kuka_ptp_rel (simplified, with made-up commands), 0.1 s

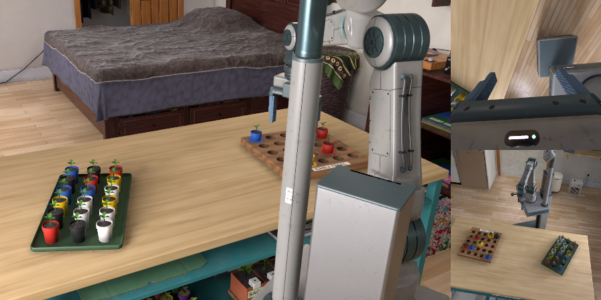R joints -54 5 1 101 0 74 55, 301 345 304, 0 0 -100, 0 -100 0, 110. Torso joints 503. Base. Camera -876 -209 779, 77 50 -40, 55 -83 3

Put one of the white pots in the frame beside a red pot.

SET_base({forward 12.4, left 0.3, turn_left 3.67})
